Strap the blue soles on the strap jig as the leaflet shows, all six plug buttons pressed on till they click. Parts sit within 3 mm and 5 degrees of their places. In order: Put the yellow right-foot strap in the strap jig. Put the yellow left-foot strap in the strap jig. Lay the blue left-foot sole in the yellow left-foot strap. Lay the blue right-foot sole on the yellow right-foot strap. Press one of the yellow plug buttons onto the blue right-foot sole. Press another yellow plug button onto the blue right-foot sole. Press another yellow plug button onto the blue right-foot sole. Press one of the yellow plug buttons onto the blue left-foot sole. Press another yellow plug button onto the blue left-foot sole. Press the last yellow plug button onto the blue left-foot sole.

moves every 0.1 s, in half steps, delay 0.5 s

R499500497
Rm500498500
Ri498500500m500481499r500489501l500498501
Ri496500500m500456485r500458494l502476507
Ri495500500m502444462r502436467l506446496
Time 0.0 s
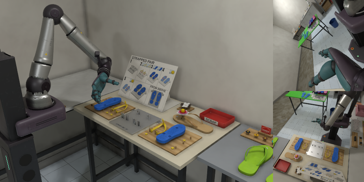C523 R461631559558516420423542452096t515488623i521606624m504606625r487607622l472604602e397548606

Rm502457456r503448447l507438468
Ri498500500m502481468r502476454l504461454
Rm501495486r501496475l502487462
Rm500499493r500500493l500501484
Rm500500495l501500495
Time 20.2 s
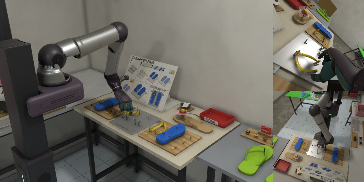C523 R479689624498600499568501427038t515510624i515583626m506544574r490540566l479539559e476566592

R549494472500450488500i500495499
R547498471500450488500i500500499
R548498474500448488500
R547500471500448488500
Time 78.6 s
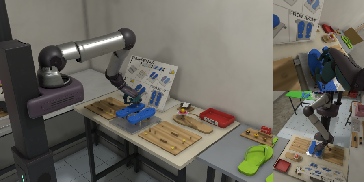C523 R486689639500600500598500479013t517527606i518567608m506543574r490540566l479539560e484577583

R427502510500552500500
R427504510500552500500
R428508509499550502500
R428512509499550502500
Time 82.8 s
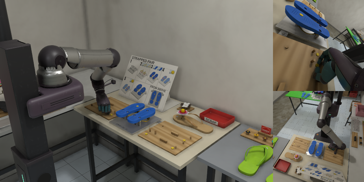C523 R447705645500600500540500408005t517529606i519554608m506543574r490540566l479539560e464604604

Rm500500497r500500497l500500498
hold
R501496498m500501498r500501498l500501498
R502472497
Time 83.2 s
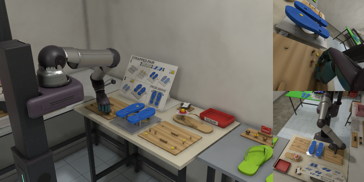C523 R447705646500600500540500408002t518532607i519555608m507543570r490540563l479539557e464604604

R506444494500496500500
R517416485500484500500m500500499r500501499l500501499
R531404474500470500500
R541414465500458500500
R549434460500452500500
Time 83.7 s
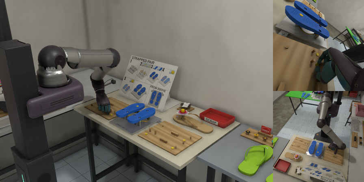C523 R447705646500600500540500408003t518532607i519555608m507544567r490540560l479540554e464604604

R550456458500448500500
R550470458500448500500
R551480457500446500500e535456456
R551488457500448500500e535460453
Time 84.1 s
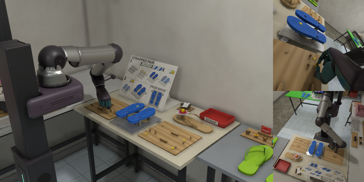C523 R450693644500600500549500413003t518532607i519555608m507544565r490542558l478541553e471592600

R551492457498448499500e534464450
R550494458498448499500
R550498458500448500500
R550500458500448500500
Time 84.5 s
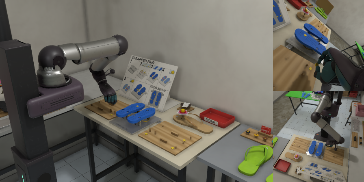C523 R458686638500600501569501427003t518532607i519555608m507544565r490542558l478541553e476585595

R551500457500448500500
R551502457500448500500
R550502458500448500500
R546504461500450500500
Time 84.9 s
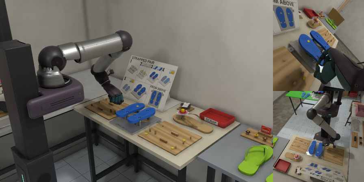C523 R466684632500600500587500450003t518532607i519555608m507544565r490542558l478541553e481578588

R538506467500458500500e518478450
R529508473500468500500
R518508483
hold
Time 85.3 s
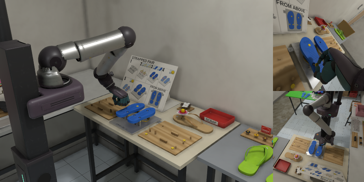C523 R475685625500600500598500480003t518532607i519555608m507544565r490542558l478541553e486570577

hold
hold
Rt500502498i500497499
hold
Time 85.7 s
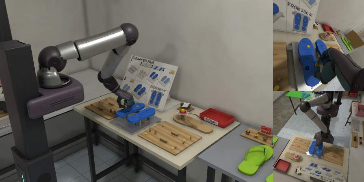C523 R481686621500600499600500501003t518532607i519555608m507544565r490542558l478541553e488568571

hold
hold
hold
R498508499503498499500
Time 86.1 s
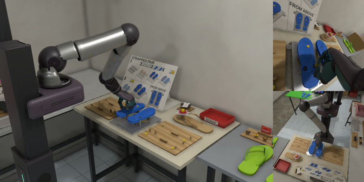C523 R482686620500600499600500505003t518532607i519555608m507544565r490542558l478541553e489568570

R498516499503496499500
R497522498
R498522499
R498516499
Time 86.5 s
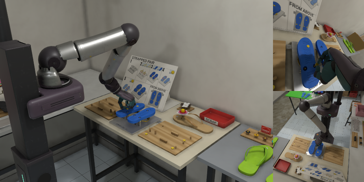C523 R482686620500600499600500505002t518533606i519555609m507544565r490542558l478541553e489568570

R499512497
R499508497
R499506497
R499506497
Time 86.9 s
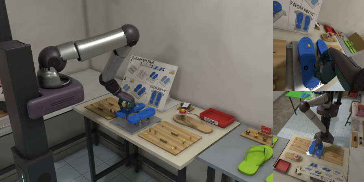C523 R482689620500600500600500506002t518533606i519555609m507544565r490542558l478541553e489570571

hold
hold
hold
hold
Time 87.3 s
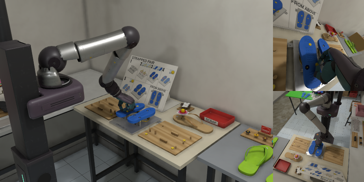C523 R482691620500600501600500507002t518533606i519555609m507544565r490542558l478541553e489571571

R499500497
R499494497
hold
R498494499
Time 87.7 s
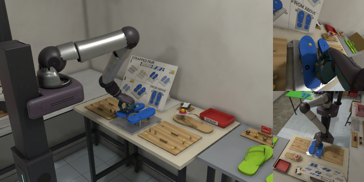C523 R482691620500600501600500507002t518533606i519555608m507544565r490542558l478541553e489571571

hold
R498498499
R498502499
R498506499
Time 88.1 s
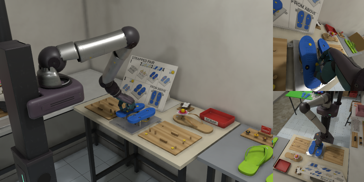C523 R482691620500600501600500507002t518533606i519555608m507544565r490542558l478541553e489571571

R498506499
R499506497
hold
R499506497
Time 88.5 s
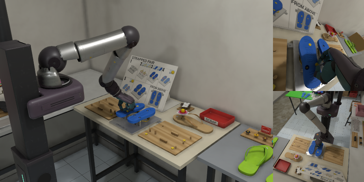C523 R482690620500600501600500507002t518533606i519555609m507544565r490542558l478541553e489571571

hold
hold
hold
R499500497
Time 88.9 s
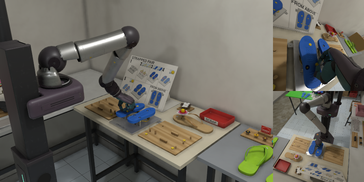C523 R482691620500600501600500507002t518533606i519555609m507544565r490542558l478541553e489571571

R499496497
R499494497
hold
R501496498i501495497
